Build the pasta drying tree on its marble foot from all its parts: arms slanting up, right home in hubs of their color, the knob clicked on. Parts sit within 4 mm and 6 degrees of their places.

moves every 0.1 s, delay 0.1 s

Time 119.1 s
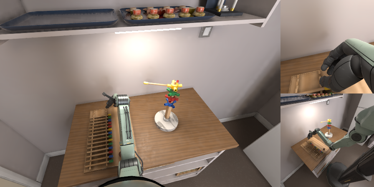C543 R437676401442582499519514597013t519540649i531572650m508572650r487548579e485656292 E489543

R470514499500483478500
R470514497500483478500
R471515496500484479500
R474514496500485481500
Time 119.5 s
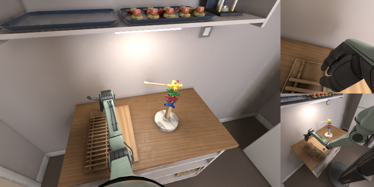C543 R427682399471595488500512599013t519540649i531572650m508572650r487548579e477651298 E489543

R477513496500486483500
R481513496500488485500
R486515496500491489500
R491519497501494493500
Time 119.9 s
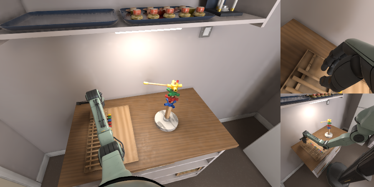C543 R418690397500599484482516597013t519540649i531572650m508572650r487548579e466644302 E489543

R496516499501497497500
R498508499
R500502500
R500500500500500500500
